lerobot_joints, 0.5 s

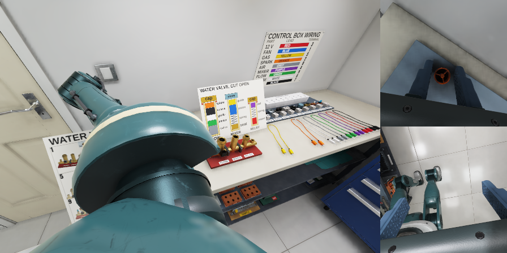R joints -6 124 35 121 -47 92 -135, 308 -280 368, 0 0 -100, 0 -100 0, 110. L joints 79 122 -138 52 -62 27 -143, -138 845 31, -14 46 -88, 94 33 2, 33. Torso joints 413. Base. Head 71 38. Camera 57 81 533, 26 74 -62, 95 -33 0
{"right_j1.pos": -5.7, "right_j2.pos": 124.2, "right_j3.pos": 34.7, "right_j4.pos": 121.0, "right_j5.pos": -47.2, "right_j6.pos": 92.4, "right_j7.pos": -135.5, "right_grip.pos": 100, "left_j1.pos": 79.1, "left_j2.pos": 121.6, "left_j3.pos": -137.9, "left_j4.pos": 52.3, "left_j5.pos": -62.4, "left_j6.pos": 26.7, "left_j7.pos": -143.0, "left_grip.pos": 30, "t1.pos": 413.2, "forward.pos": 0.0, "left.pos": 0.0, "turn_left.pos": 0.0, "pan.pos": 71.0, "tilt.pos": 38.2}

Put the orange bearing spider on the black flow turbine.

{"right_j1.pos": -5.7, "right_j2.pos": 124.2, "right_j3.pos": 34.7, "right_j4.pos": 121.0, "right_j5.pos": -47.2, "right_j6.pos": 92.4, "right_j7.pos": -135.5, "right_grip.pos": 100, "left_j1.pos": 79.4, "left_j2.pos": 121.5, "left_j3.pos": -138.3, "left_j4.pos": 52.3, "left_j5.pos": -62.5, "left_j6.pos": 26.5, "left_j7.pos": -142.9, "left_grip.pos": 12, "t1.pos": 413.2, "forward.pos": 0.0, "left.pos": 0.0, "turn_left.pos": 0.0, "pan.pos": 70.9, "tilt.pos": 38.2}
